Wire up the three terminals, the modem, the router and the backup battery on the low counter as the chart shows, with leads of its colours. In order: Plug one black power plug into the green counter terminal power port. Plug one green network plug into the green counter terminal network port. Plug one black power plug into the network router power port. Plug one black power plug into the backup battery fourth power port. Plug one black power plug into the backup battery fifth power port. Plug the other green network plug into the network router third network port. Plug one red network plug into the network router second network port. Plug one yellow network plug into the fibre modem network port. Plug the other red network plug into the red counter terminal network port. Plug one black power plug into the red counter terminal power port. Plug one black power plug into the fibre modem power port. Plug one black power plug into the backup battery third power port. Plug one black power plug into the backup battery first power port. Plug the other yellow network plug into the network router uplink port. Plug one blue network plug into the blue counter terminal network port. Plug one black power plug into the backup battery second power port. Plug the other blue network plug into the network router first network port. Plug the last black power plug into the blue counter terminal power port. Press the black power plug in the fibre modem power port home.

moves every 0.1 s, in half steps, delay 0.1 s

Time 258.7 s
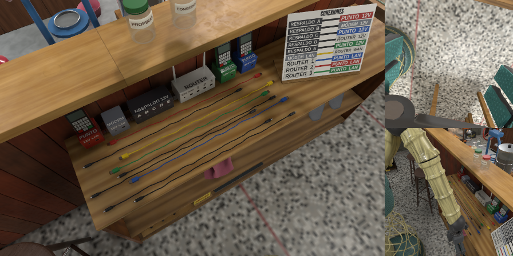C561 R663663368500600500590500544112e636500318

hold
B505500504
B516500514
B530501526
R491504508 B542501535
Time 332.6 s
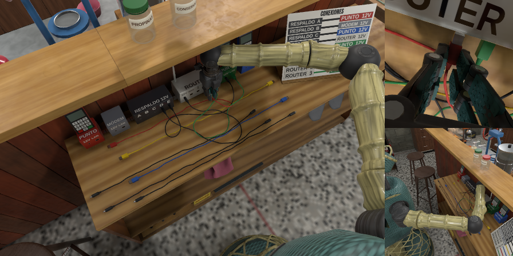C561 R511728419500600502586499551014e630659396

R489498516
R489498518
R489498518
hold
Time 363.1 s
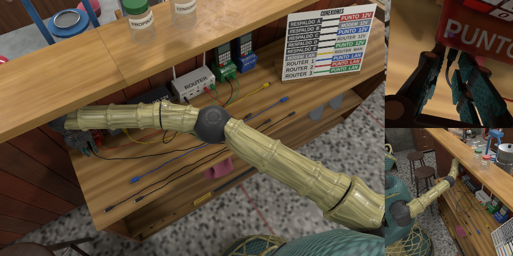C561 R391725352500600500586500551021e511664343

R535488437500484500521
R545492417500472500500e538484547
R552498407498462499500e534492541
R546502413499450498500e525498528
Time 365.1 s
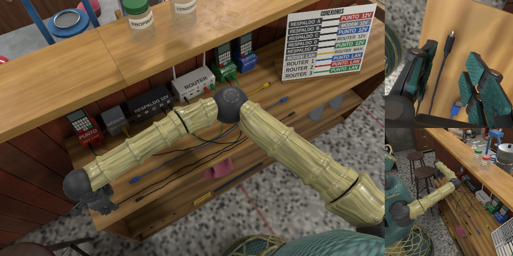C561 R418725299500600500450500587042e523661357

hold
R501512498500500500479
R504526495e498516499
R504534495e498522499
R503534497e498522499
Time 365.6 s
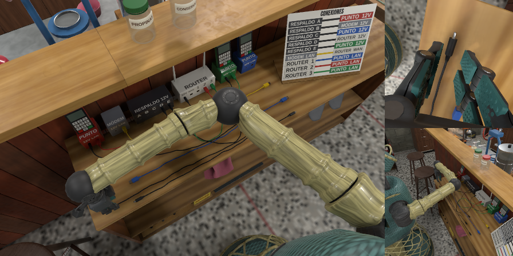C561 R418729298500600500450500587020e523662357

R501528496e498520499
R501520498
R500510500
hold
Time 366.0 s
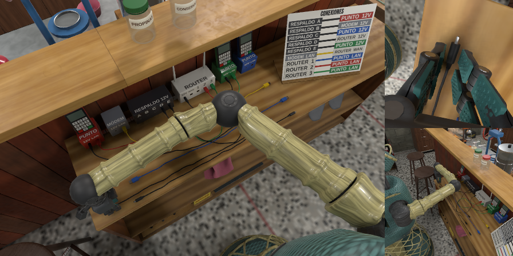C561 R419734298500600500450500587021e523666357

R500500500
R501500498500500500479
hold
hold
hold
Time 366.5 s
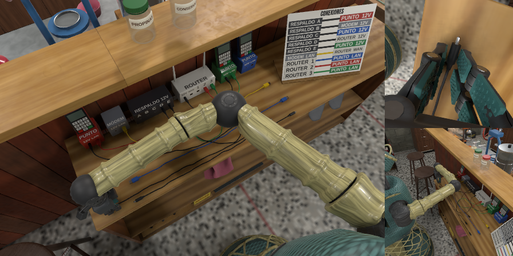C561 R419734297500600500450500587011e523666357

hold
hold
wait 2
R499482502
R500462508500506500500
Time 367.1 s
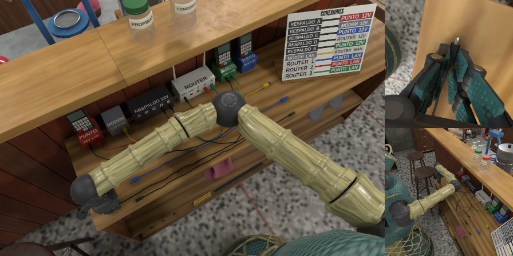C561 R419734297500600500450500587010e523666357

R504448530500522500500e511476512
R507442554498538499500e526474524
R511440576499552498500e537472532
R514444589501562498500e540466533
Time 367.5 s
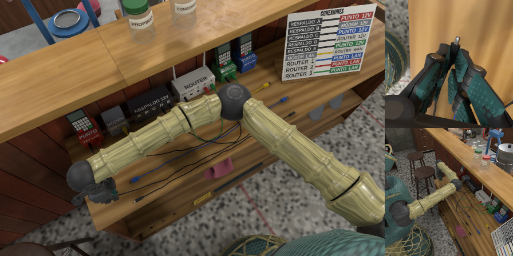C561 R420722306500600500469500595010e526661360

R517462592501566498500e542474533
R519478593500566500500e542482533
R517494586502566501500e539496530
R513508579502566499500e533504524
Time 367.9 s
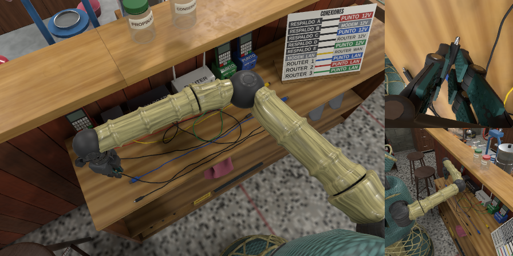C561 R423715327500600499519501598010e535655368

R508520567501566498500e524508517
R504524559500566500500e519508514
R502524557502564501500e514508510
R500524558502560501500e508506507
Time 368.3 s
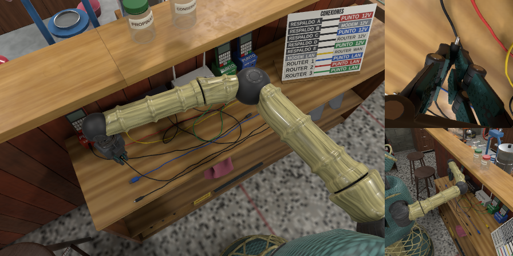C561 R425719341500600500565500576010e541657372

R492526562500548500500e505512504
R486524569500534500500e500514500
R484522562502518501500e492516498
R484518549502506501500e489516495
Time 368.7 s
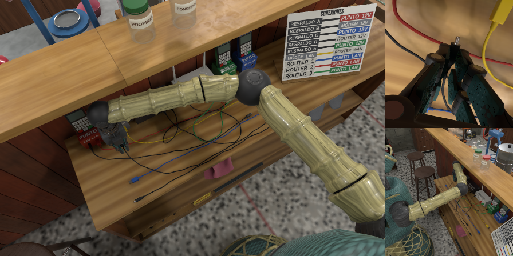C561 R422725356500600499586500551010e542659373

R486512535
R491512524
R494502513
hold
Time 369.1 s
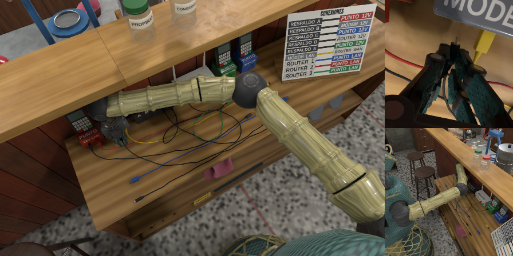C561 R420728363500600500586500550010e540662372

R500498500
hold
hold
R493500504
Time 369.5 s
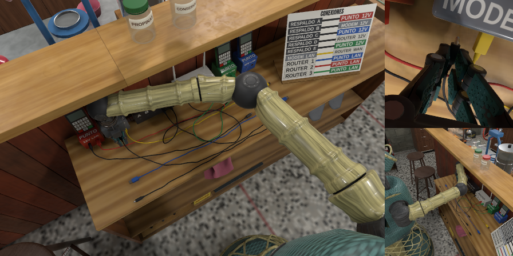C561 R420727363500600500586500550010e540662372

R485500508502500501500
R486500513
R490498512
R492498514
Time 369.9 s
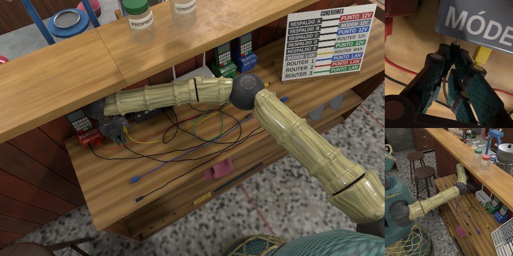C561 R417728365500600500586500550010e538662370

R492500514
R491500516502500501500e493510496
R491500518e493510496
Re501498498
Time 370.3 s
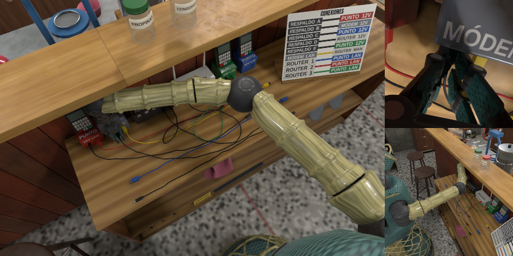C561 R416727367501600500586499551010e536663369

hold
R495500509
hold
hold
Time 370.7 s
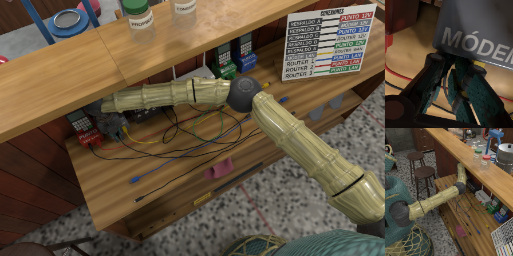C561 R415727368501600500586500551010e535663368

R499500504
R502500499
hold
R502500499
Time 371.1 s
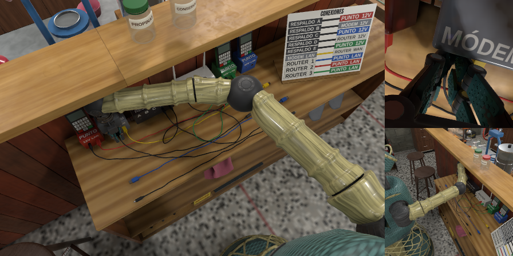C561 R415727368500600501586500551010e536662369

hold
hold
R501500498500500500510
hold
R500500500
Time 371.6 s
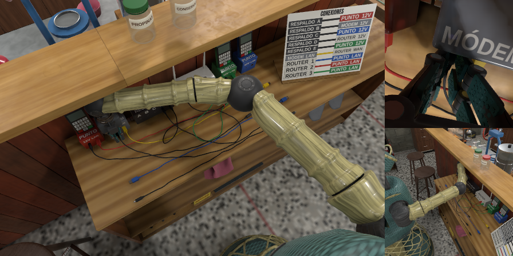C561 R415727368499600501586500551017e536662369

R500496500
R504484495
R508472486500498500500
R521474462500492500500e519488514
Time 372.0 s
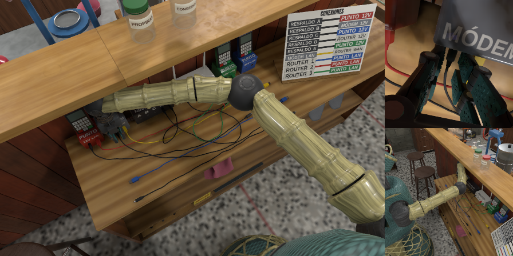C561 R416725367500600501586500551021e536661369

R535486437498484499522e527494520
R545496415498474499500e531494522
R548498406499462498500e530496519
R545502409499450498500e523502515
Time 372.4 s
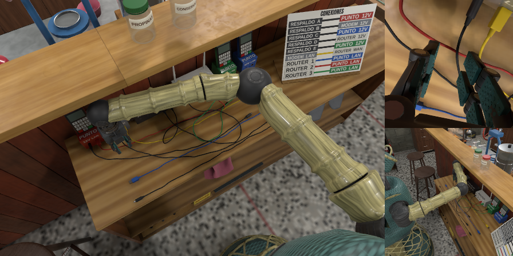C561 R424723352499600501577500564043e542658373

R538502419498440499500e516500511
R534508427497436497500e507504504
R530504432499436498500e505506504
R530504434498434499500e503506503
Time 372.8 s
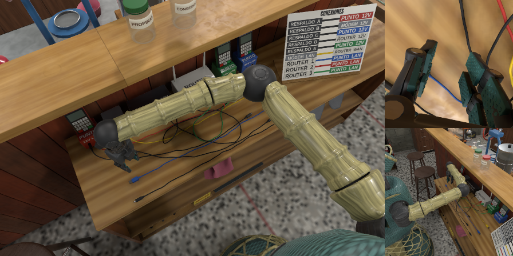C561 R433723335500600501542500591043e546658376

R529504436498434499500e500498500
R531506436499436498500e500506500
R529502438498438499500e498506499
R525504443498444499500e498506499
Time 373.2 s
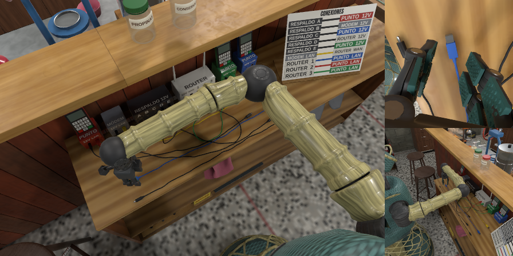C561 R439724321500600500493500600043e546659376

R523504448500452500500e493504496
R519502458500460500500e495498496
R516500467499466498500e495498496
R511500476499476498500e495500496
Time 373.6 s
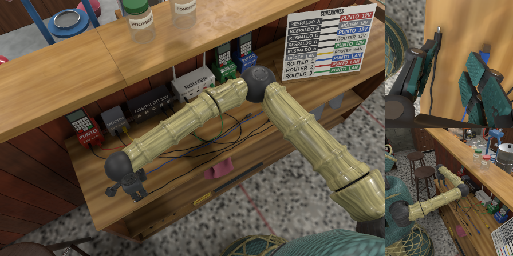C561 R444725310500600500459500591043e546659376

R506502485500486500500e498506499
R502502492500492500500e498506499
R501500496
R501500498
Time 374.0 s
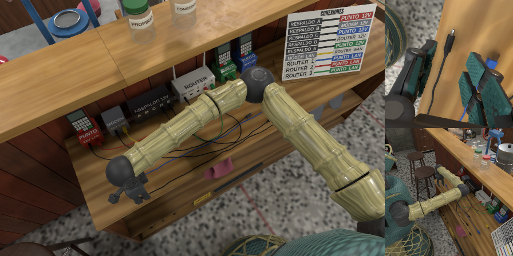C561 R445725308500600500449500586043e545660375

hold
R500500500500500500478
R501512498
R501524496500502500500e498522499
R502532494
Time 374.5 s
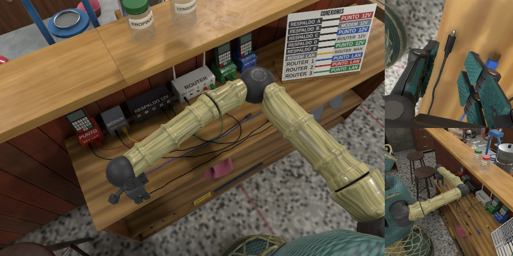C561 R446726307500600500449500586029e545660375

R502534494
R501528496
R501520498
R500510500
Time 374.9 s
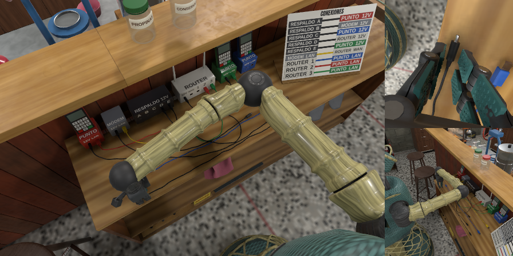C561 R446733306500600500450500587021e544664375

hold
R500500500
R500500500500500500480
hold
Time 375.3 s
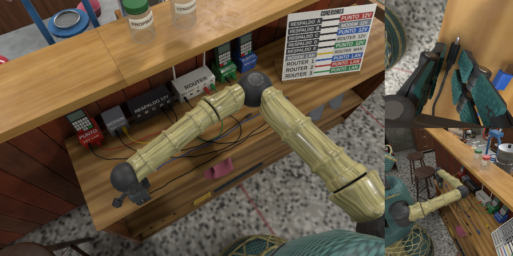C561 R446734306500600500450500587021e544665375

hold
hold
hold
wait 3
R501482502500502500500e501496504
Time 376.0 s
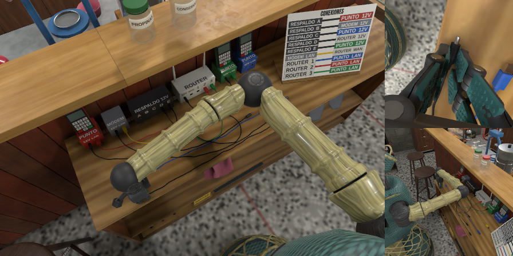C561 R446734307500600500450500587011e544665375

R504462509500506500500e507488504
R509450534500518500500e527478516
R516446561500534500500e545468526
R523446586500548500500e559468532
